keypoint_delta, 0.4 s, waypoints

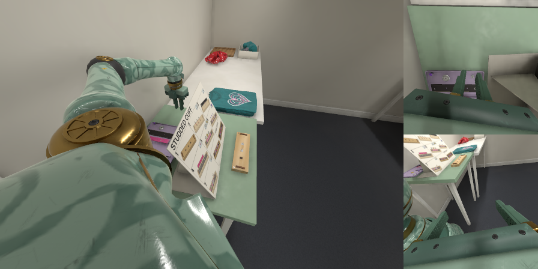R 288 499 -164, -4 42 91, 100 -3 6, 110. L -121 445 663, 2 100 6, 89 0 -46, 22. Base. Head 60 45. Camera 570, 0 70 71, 100 0 0

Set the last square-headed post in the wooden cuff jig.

R500500500 L497578452498499490495501484 B500500500
